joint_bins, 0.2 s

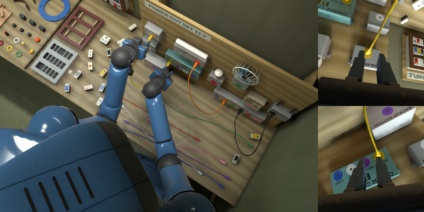R joints -45 22 84 -28 -69 60, 578 150 191, 71 9 -70, 12 96 25, 24. L joints 6 14 131 0 -99 0, 575 271 359, 71 8 -70, -11 99 0, 28. Torso joints 756. Base. Camera 96 -121 1530, 23 15 -96, 53 -85 -1

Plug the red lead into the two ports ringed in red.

123 114 149 116 98 150 65 118 109 148 102 124 150 75 128 128 128 128
